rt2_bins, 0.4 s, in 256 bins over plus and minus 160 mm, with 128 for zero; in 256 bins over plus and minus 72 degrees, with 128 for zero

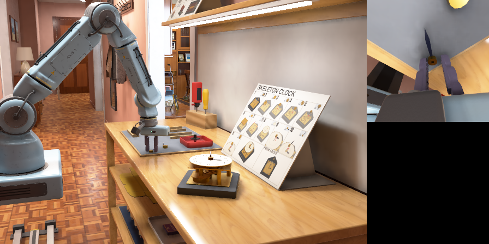R 502 97 24, 1 0 -100, 86 -51 0, 21. Base. Camera 180 -1253 387, 32 93 -19, 95 -32 0

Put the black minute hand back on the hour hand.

0 128 128 128 128 128 128 254 128 128 128
